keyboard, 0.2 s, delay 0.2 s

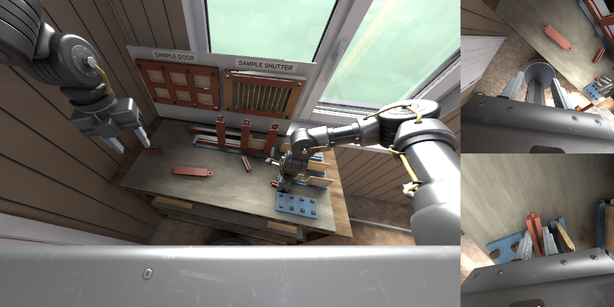R 233 673 300, 0 100 0, 36 0 93, 21. L -259 319 256, 0 100 0, 96 0 29, 56. Base. Head 0 54. Camera 708, 0 81 58, 100 0 0

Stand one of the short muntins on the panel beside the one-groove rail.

R> a1 r20 x21
